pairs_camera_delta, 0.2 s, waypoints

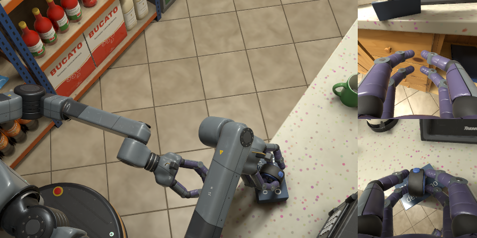R 274 160 1258, 66 47 59, -39 88 -27, 36, tips 22 -27 175, 22 28 175, -22 28 175, -22 -27 175. L 85 220 1400, 89 42 19, -35 89 -30, 14, tips 22 17 176, 22 -16 176, -22 -16 176, -22 16 176. Camera 1694, -3 -42 -91

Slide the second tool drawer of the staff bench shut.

R: position x=+0 y=+0 z=+0 grip=+14 thumb thumb_x=+0 thumb_y=-8 thumb_z=+0 index index_x=+0 index_y=+6 index_z=+0 middle middle_x=+0 middle_y=+6 middle_z=+0 ring ring_x=+0 ring_y=-7 ring_z=+0 | L: position x=+0 y=+0 z=+0 grip=+1 thumb thumb_x=+0 thumb_y=+0 thumb_z=+0 index index_x=+0 index_y=+0 index_z=+0 middle middle_x=+0 middle_y=+0 middle_z=+0 ring ring_x=+0 ring_y=+0 ring_z=+0
